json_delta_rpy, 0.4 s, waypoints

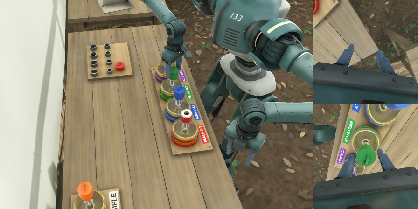R 294 -77 154, 1 0 -100, 91 42 1, 58. L 301 432 178, 1 0 -100, -49 87 0, 59. Base. Camera 804 901 1053, -28 -64 -71, -92 40 0

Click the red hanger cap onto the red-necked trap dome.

{"right": {"position": {"x": 9.0, "y": -14.6, "z": 28.1}, "rotation": {"roll": 0.0, "pitch": 0.0, "yaw": 1.0}}, "left": {"position": {"x": -0.1, "y": 0.0, "z": -0.3}, "rotation": {"roll": 0.0, "pitch": 0.0, "yaw": -0.1}}}
